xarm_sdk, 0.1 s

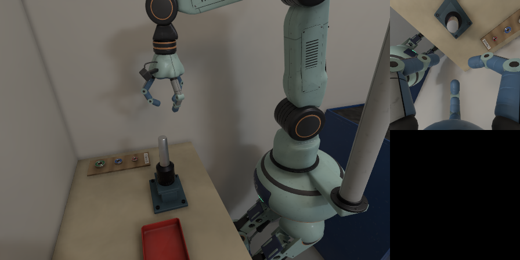R 390 -11 313, -1 -1 -100, 43 -90 0, 51, tips 0 -37 139, 28 16 133, -28 16 133. Base. Camera 395 576 570, -12 -85 -51, -99 14 0
arm.set_servo_cartesian([390.0, -10.8, 312.9, 179.7, 0.4, 25.4])
arm.set_gripper_position(305)
arm.move_thumb(0.0, -36.5, 138.6)
arm.move_index(27.6, 16.1, 133.3)
arm.move_middle(-27.8, 16.1, 133.3)
base.move(0.0, 0.0, 0.0)

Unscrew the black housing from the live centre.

arm.set_servo_cartesian([400.7, 7.0, 301.9, 180.1, -0.2, -2.6])
arm.set_gripper_position(221)
arm.move_thumb(0.0, -27.5, 137.6)
arm.move_index(19.6, 11.1, 129.3)
arm.move_middle(-19.8, 11.1, 129.3)
